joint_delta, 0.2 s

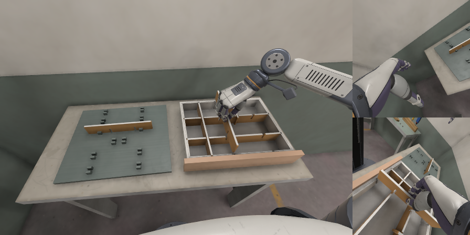R joints 76 73 -76 109 119 -72 -63, 438 -268 933, 0 1 -100, -6 100 1, 2, tips 15 38 124, 21 55 126, 4 53 124, -13 49 121, -28 51 110. L joints -44 80 89 111 92 -98 12, 371 503 1149, 0 0 -100, -100 0 0, 96, tips 15 12 123, 21 -106 124, 4 -106 125, -13 -107 122, -28 -104 102. Torso joints 644. Base. Head -11 50. Camera 126 -15 1352, 63 -13 -76, -19 -98 0

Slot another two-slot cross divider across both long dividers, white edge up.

R494499499495505501489498t499512495i500491497m500499499r501497499 B500500500 E501500
